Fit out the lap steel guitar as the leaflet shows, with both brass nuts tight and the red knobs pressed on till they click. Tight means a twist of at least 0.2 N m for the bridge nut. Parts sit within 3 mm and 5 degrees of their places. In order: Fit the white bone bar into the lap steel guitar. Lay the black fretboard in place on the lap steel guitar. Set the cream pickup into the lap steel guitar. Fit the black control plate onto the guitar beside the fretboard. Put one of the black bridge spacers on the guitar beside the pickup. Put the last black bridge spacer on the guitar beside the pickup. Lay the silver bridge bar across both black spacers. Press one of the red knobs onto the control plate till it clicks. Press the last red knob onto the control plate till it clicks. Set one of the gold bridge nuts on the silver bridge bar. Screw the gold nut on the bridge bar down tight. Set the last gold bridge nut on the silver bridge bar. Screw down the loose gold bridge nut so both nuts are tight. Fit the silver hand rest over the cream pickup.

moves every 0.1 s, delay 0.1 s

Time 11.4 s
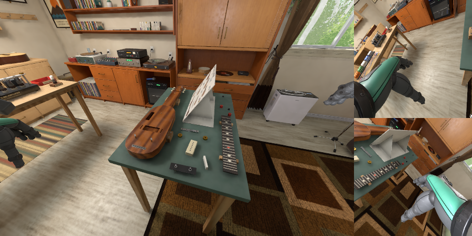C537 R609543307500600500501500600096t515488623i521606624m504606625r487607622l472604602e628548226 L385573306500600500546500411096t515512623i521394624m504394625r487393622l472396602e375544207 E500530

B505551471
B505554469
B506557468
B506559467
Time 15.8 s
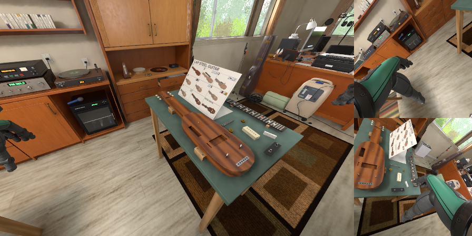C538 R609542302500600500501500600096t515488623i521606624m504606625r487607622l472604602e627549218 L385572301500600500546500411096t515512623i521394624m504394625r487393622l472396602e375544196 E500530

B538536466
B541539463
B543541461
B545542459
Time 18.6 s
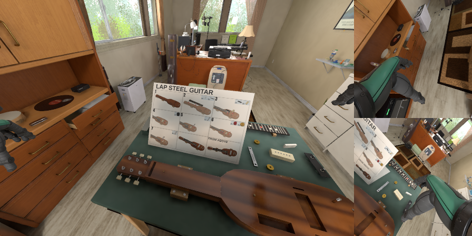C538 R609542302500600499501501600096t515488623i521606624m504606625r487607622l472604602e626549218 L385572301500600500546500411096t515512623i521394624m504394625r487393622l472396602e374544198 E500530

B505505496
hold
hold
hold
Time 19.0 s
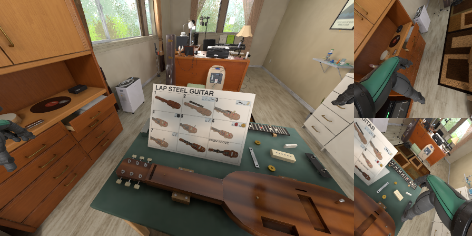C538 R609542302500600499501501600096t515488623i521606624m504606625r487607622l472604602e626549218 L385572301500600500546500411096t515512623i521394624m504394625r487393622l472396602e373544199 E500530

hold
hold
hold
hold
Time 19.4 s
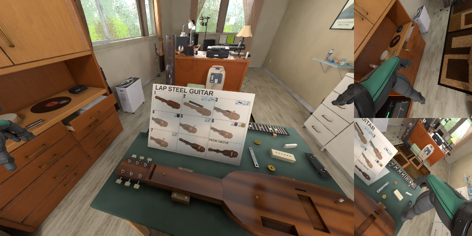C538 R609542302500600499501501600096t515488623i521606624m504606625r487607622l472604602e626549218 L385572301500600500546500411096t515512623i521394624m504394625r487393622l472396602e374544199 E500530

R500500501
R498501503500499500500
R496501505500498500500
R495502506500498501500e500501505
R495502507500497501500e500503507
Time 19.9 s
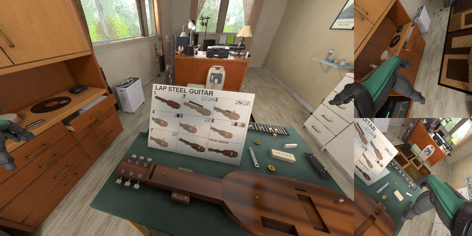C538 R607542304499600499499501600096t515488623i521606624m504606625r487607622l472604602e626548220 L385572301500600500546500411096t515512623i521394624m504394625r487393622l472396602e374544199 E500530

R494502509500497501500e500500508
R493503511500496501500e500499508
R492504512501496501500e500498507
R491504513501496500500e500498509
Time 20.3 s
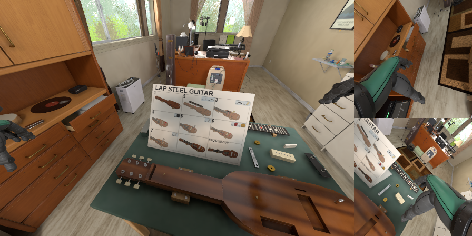C538 R604544308498600499493501600096t515488623i521606624m504606625r487607622l472604602e626548223 L385573301500600500546500411096t515512623i521394624m504394625r487393622l472396602e373544199 E500530

R490504513500496500500e500498510
R490503514501495500500e500496509
R490505514501495500500e500495508
R491505515500496500500e500495510
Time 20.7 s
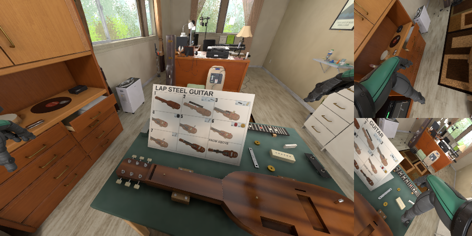C538 R600546315498600500486500599096t515488623i521606624m504606625r487607622l472604602e626547227 L385573301500600500546500411096t515512623i521394624m504394625r487393622l472396602e373544199 E500530

R491504515500496500500e500494510
R492505514500496499500e500494508
R494507513500496499500e500494506
R497506513501497498500e500493505
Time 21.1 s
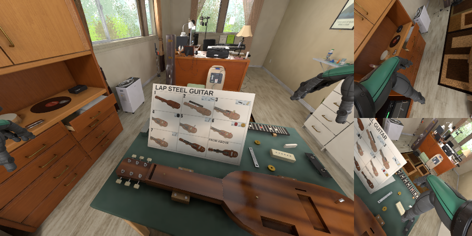C538 R596548320499600499480501598096t515488623i521606624m504606625r487607622l472604602e626543230 L385572301500600500546500411096t515512623i521394624m504394625r487393622l472396602e374544199 E500530

R499507513e500494504
R501507512500499498500e500492504
R503508511500499498500e500492502
R506508510e501492499
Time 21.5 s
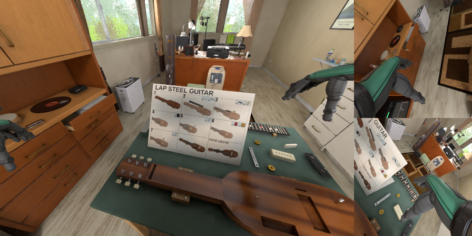C538 R596551326502600499477501597096t515488623i521606624m504606625r487607622l472604602e626539232 L385572301500600500546500411096t515512623i521394624m504394625r487393622l472396602e374544199 E500530

R509509509500500499500e501492498
R512510508500501498500e501493497
R515510507500502498500e502492495
R517511505500503499500e501493493
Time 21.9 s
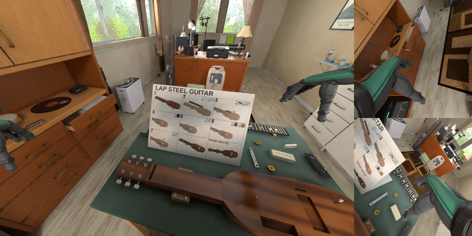C538 R601557330505600499478502598096t515488623i521606624m504606625r487607622l472604602e626537231 L385573301500600500546500411096t515512623i521394624m504394625r487393622l472396602e373544199 E500530

R518511503500503499500e501494492
R519512502500503499500e501493492
R521512501501504500500
R521512499501504500500e501492490
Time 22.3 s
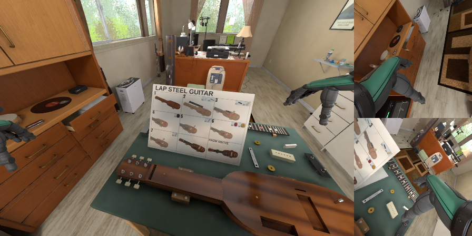C538 R609561331505600499483502598096t515488623i521606624m504606625r487607622l472604602e626532227 L385572301500600500546500411096t515512623i521394624m504394625r487393622l472396602e373544199 E500530

R520512498500504500500e501501493
R519513498500504501500e501503494
R519514498501504501500
R518514497501504501500e501500491
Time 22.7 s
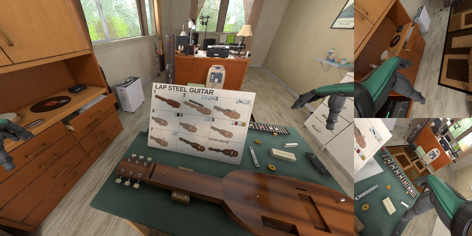C539 R617566330504600499488501599096t515488623i521606624m504606625r487607622l472604602e626531223 L385571301500600500546500411096t515512623i521394624m504394625r487393622l472396602e373544199 E500530

R516515496500503502500
R514513497500503502500
R513514497500503501500e501503495
R511512497500502501500
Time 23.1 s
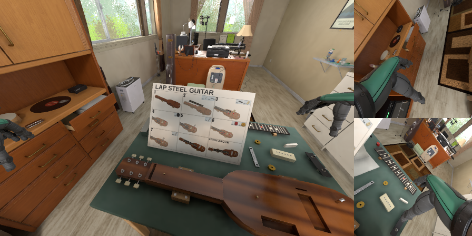C539 R623572329502600499493501600096t515488623i521606624m504606625r487607622l472604602e626532221 L385572301500600500546500411096t515512623i521394624m504394625r487393622l472396602e373544199 E500530

R509510498501502502500
R508511497
R506509498500502501500e501506497
R505507498
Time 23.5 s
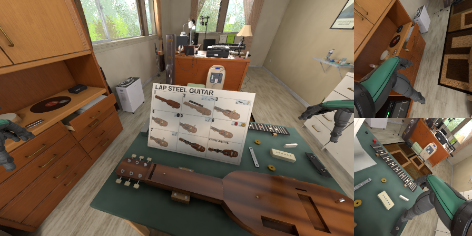C538 R627577328500600500496500600096t515488623i521606624m504606625r487607622l472604602e626533219 L385572301500600500546500411096t515512623i521394624m504394625r487393622l472396602e374544199 E500530

R503504500
R502504499
hold
hold
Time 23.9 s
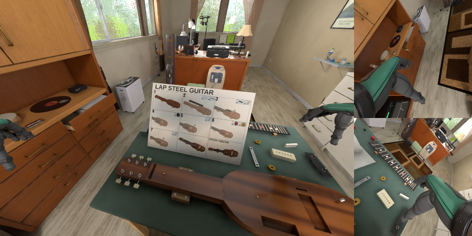C539 R628578327500600500496500600096t515488623i521606624m504606625r487607622l472604602e626534219 L385572301500600500546500411096t515512623i521394624m504394625r487393622l472396602e373544199 E500530

hold
R500499500500501501500
hold
R501500500500500500500r500499500
Ri501500500m501500500r500482501l500495503
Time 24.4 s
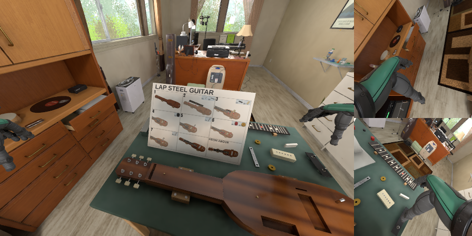C539 R628578327499600500497500600096t515488623i521606624m504606625r487606622l472604602e626534219 L385572301500600500546500411096t515512623i521394624m504394625r487393622l472396602e373544199 E500530

R500500500i502500500r501452490l503467506
Ri502500500m502500500r502438461l507440489
Rr502457450l507443460
Rr501483462l502472455
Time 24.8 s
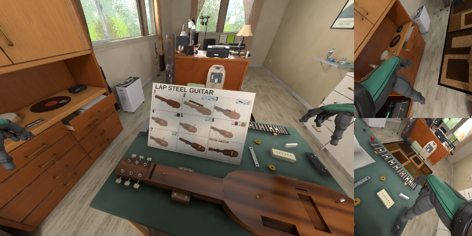C539 R628578327499600500496500600096t515488623i523605624m506606625r489546597l477554601e626534219 L385572301500600500546500411096t515512623i521394624m504394625r487393622l472396602e373544199 E500530

Rr501498481
Rl500501489
R500500500t500502501i500495501m500498500r500500495l501500496
R501504502t500507501i500489501m500492500
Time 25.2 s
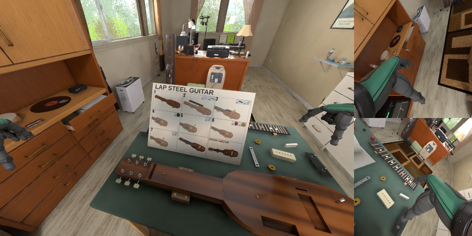C539 R628578328499600500496500600096t515488623i523604625m506606625r490540567l478539561e626534219 L385572301500600500546500411096t515512623i521394624m504394625r487393622l472396602e373544199 E500530

R503509504t500511501i501486501m500488500
R504512505t500513501i501488500m500488500
R505514506t500512500i500489500m500488500
R506517507t500512500i500489500m500488500
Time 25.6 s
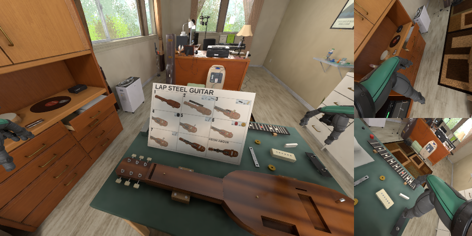C539 R629582329499600499496500600075t515501625i524589626m506593625r490540566l479539560e627535221 L385572301500600500546500411096t515512623i521394624m504394625r487393622l472396602e373544199 E500530

R507521509501499499500t500512500i500488500m500488500
R508522510t500512500i500488500m500488500
R507522510t500511500i500495500m500488500
R507521509t500509500i500495500m500495500
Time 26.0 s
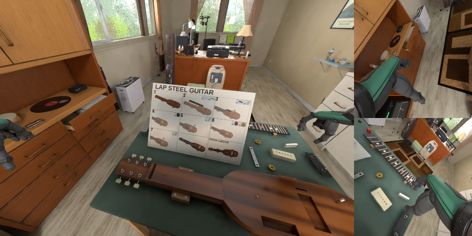C539 R632592334500600500495500600042t515517625i524574626m506576625r490540566l479539560e626536225 L385572301500600500546500411096t515512623i521394624m504394625r487393622l472396602e373544199 E500530

R507520508t500502500m500496500
R506519507i500499500m500499500
R505518506t500507499i499495499m500494499r500501499l500500499
R505515506t500501500i500500499m500499500r500501500
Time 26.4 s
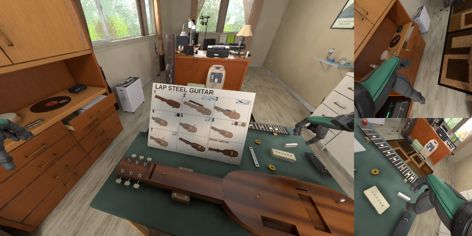C539 R635601337500600500495500600035t515521624i524571625m506571625r490540566l479539560e626539230 L385572301500600500546500411096t515512623i521394624m504394625r487393622l472396602e373544199 E500530

R504513505500499500500t500501500i500501500
R503511503
R501508502
R500506501
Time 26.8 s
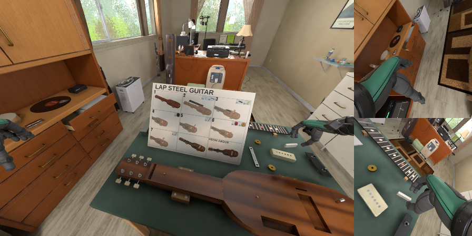C539 R636605338499600500494500600034t515522624i524572625m506571625r490541566l478539559e626540233 L385572301500600500546500411096t515512623i521394624m504394625r487393622l472396602e373544199 E500530

R500506500
hold
hold
hold
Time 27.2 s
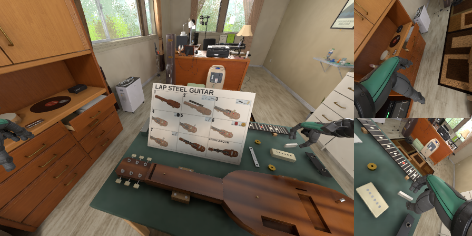C539 R636607339500600500494500600034t515522624i524572625m506571625r490541566l478539559e626541233 L385572301500600500546500411096t515512623i521394624m504394625r487393622l472396602e374544199 E500530

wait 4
R499501502500499499500t500505500i500495500m500495500
R497504504
R497509504500499499500t500505500i500495500m500495500
R498513502500499500500t500504500i500495500m500495500
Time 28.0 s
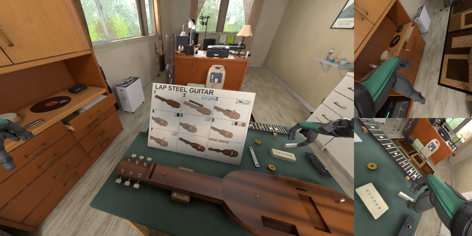C539 R635610340501600500493500600023t515528624i524566625m506566625r490541566l478539559e626541234 L385572301500600500546500411096t515512623i521394624m504394625r487393622l472396602e374544199 E500530

R499513501t500504500i500495500m500495500
R500510500t500504500i500495500m500495500
R500506500t500504500i500495500m500495500
R500503500t500504500i500495500m500495500
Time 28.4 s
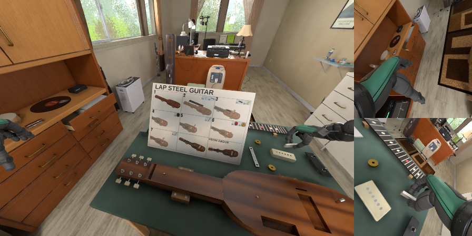C539 R635614340500600500493500600012t515532624i524560626m506559626r490541566l478539559e625542235 L385572301500600500546500411096t515512623i521394624m504394625r487393622l472396602e373544199 E500530

Rt500504500i500494500m500495500
Rt500504500i500494500m500495500
Rt499505500i500494500m500495500
Rt500501499i500498499m500499499
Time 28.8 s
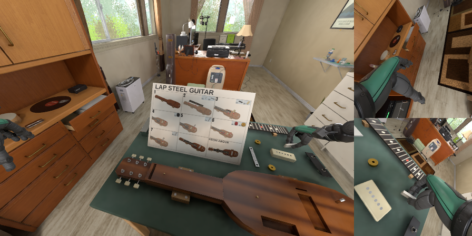C539 R635614340500600500493500600005t515535625i524555626m506555626r490541566l478539559e625543236 L385572301500600500546500411096t515512623i521394624m504394625r487393622l472396602e374544199 E500530

Rt500508497i499496498m500497498r500500499
Rt502516494i498494497m500494496r500500497l501500497
R500500500t502520493i498492497m500492496
Rr500500497
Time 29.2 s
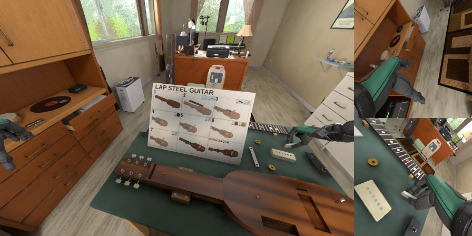C539 R635614340500600500493500600003t515537624i524554625m507555625r490541563l479539557e625542235 L385572301500600500546500411096t515512623i521394624m504394625r487393622l472396602e373544199 E500530

R499499500i498491497m499491496r500500497l501501498
R498494499500499500500i498491496l501501498
R497488497500498500500r500500497l500500498
R492484493500496500500l500500498
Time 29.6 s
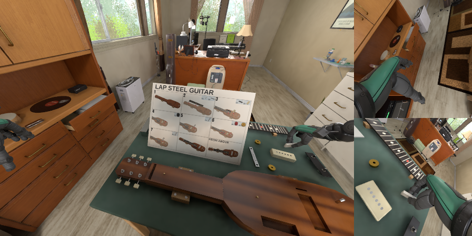C539 R634612339500600500491500600003t515537624i524554625m507555625r490540560l479540555e625542234 L385572301500600500546500411096t515512623i521394624m504394625r487393622l472396602e373544199 E500530

R485484489500494500500r500501497l500500498
R479485484500491500500
R474486480500488500500r500501498l500501498
R469486477500486500500
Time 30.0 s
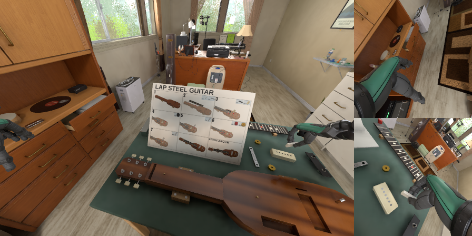C539 R624604332501600501476499597003t515537624i524554625m507555625r490541557l478541552e626538227 L385572301500600500546500411096t515512623i521394624m504394625r487393622l472396602e373544199 E500530

R465486474499484500500
R462485472499483501500m499491495r500501499l500501499
R461484471499482501500
R460484470499482501500e499496479
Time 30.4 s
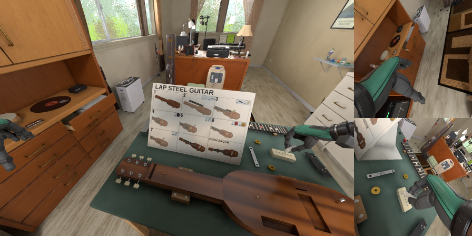C539 R611599321501600501456500590003t515537624i524554625m506555625r490542556l478542551e626533218 L385572301500600500546500411096t515512623i521394624m504394625r487393622l472396602e373544199 E500530

R461485471500483501500e498498479
R464487474500484501500e498496483
R468491476499485500500
R473492481499488500500
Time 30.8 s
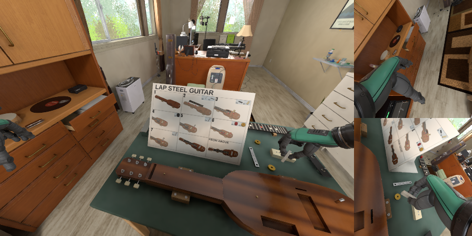C538 R595593310501600501436500577003t515537624i524554625m506555625r490542556l478542551e625532211 L385572301500600500546500411096t515512623i521394624m504394625r487393622l472396602e374544199 E500530

R479497485499491501500
R487502490499494501500
R494505495
R498504498500499501500
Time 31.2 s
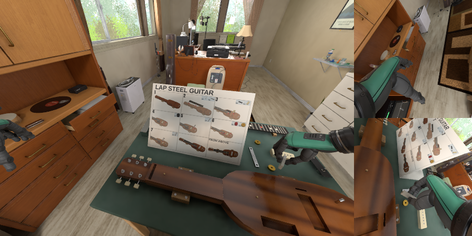C538 R589594305501600500429500570003t515537624i524554625m506555625r490542556l478542551e625531209 L385572301500600500546500411096t515512623i521394624m504394625r487393622l472396602e374544199 E500530

hold
R500500500
Rt503518494r499501499
hold
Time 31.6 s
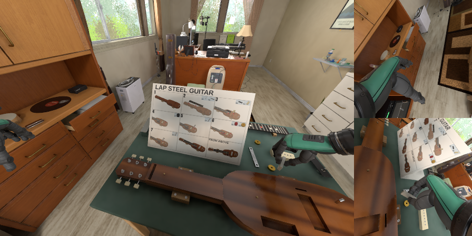C538 R589594305500600501429500570003t516537624i524554625m506555625r490543556l478542551e625531209 L385572301500600500546500411096t515512623i521394624m504394625r487393622l472396602e374544199 E500530

B498504505
B496510514
R498499499500500499500 B493518524
B490526533
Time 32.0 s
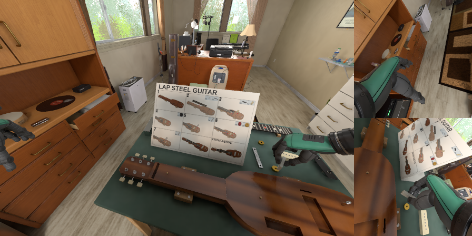C539 R589594305500600500429500570003t516537624i524555625m506555625r489543556l478542551e625531207 L385572301500600500546500411096t515512623i521394624m504394625r487393622l472396602e374544201 E500530

B487533542
B485537549
B483541555
B481544559
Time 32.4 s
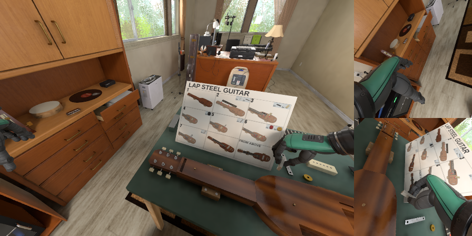C539 R589594305501600500429500570003t516537624i524555625m506555625r489543556l478542551e625531209 L385572301500600500546500411096t515512623i521394624m504394625r487393622l472396602e373544199 E500530

R500499499 B480546561
B480546561
B481545561
B482543558
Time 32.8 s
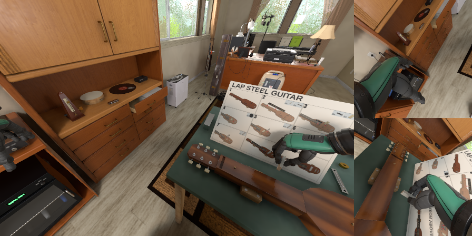C538 R589594305501600500429500570003t516537624i524555625m506555625r489543556l478542551e626531209 L385572301500600500546500411096t515512623i521394624m504394625r487393622l472396602e374544199 E500530

B483540553
B485536547
B488530540
B491523532
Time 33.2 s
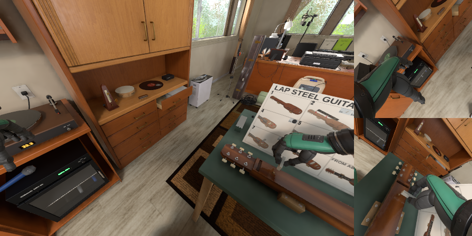C538 R589594305501600500429500570003t516537624i524555625m506555625r489543556l478542551e627531208 L385572301501600500546500411096t515512623i521394624m504394625r487393622l472396602e376544201 E500530

B493516522
B496509512
hold
hold
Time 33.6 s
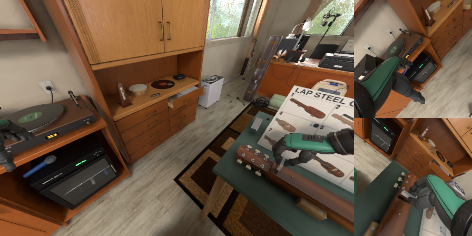C538 R589594305501600500429500570003t516537624i524555625m506555625r489543556l478542551e625531209 L385572301500600500546500411096t515512623i521394624m504394625r487393622l472396602e374544199 E500530

hold
hold
hold
R499494499
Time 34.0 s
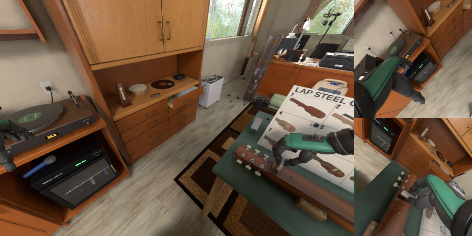C538 R589594305501600500429500570003t516537624i524555625m506555625r489543556l478542551e625531209 L385572301500600500546500411096t515512623i521394624m504394625r487393622l472396602e374544199 E500530

R500490500
R502495501
R502503501
R502511501
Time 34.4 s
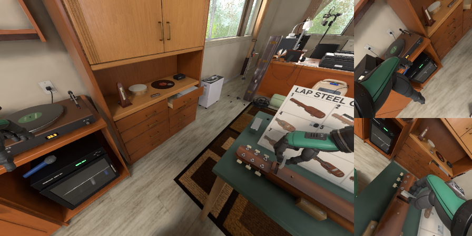C538 R589593306501600500429500570003t516537624i524555625m506555625r489543556l478542551e625531209 L385572301500600500546500411096t515512623i521394624m504394625r487393622l472396602e373544199 E500530

R502515501
R501514500
R500510500
R500505500
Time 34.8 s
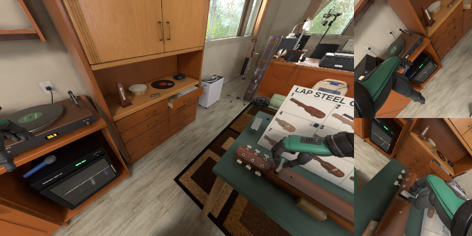C538 R590598306501600500429500570003t516537624i524555625m506555625r489543556l478542551e625532210 L385572301500600500546500411096t515512623i521394624m504394625r487393622l472396602e373544199 E500530

hold
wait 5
R500501500499500501500
R500503499499499501500
R500504499500498501500
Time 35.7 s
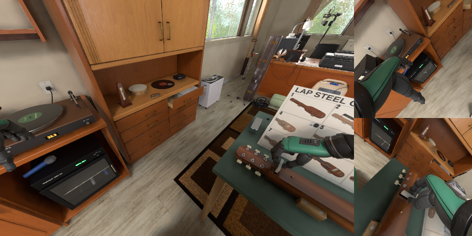C538 R590599306500600500428500570003t516537624i524555625m506555625r489543556l478542551e625532210 L385572301500600500546500411096t515512623i521394624m504394625r487393622l472396602e374544199 E500530

R500504500
R501503500
R501503500
R500502500
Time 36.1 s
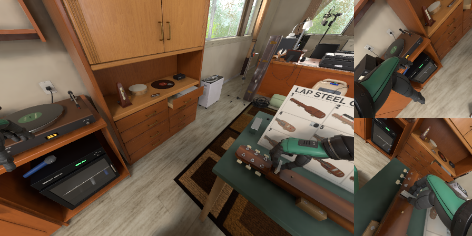C538 R590601305499600500427499569003t516537624i524555625m506555625r489543556l478542551e625532211 L385572301500600500546500411096t515512623i521394624m504394625r487393622l472396602e374544199 E500530

R499502500
R500502500
R500503500
R500503500
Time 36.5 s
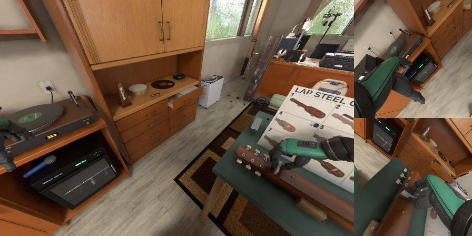C538 R590602306499600500427499569003t516537624i524555625m506555625r489543556l478542551e626532211 L385572301500600500546500411096t515512623i521394624m504394625r487393622l472396602e373544199 E500530

hold
R500501500t502518493i498491497m499492497
hold
hold
